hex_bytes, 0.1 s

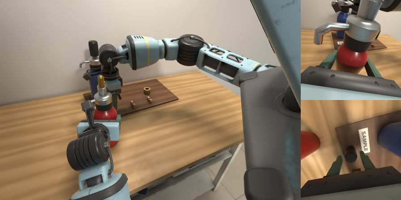R -138 437 590, 0 100 -1, -48 0 88, 54. L -129 393 435, -6 36 93, 100 -1 6, 78. Base. Camera 504, 4 58 82, 100 -6 0

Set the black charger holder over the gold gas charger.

7FB7FA832800800800821800800800800800800605800800800
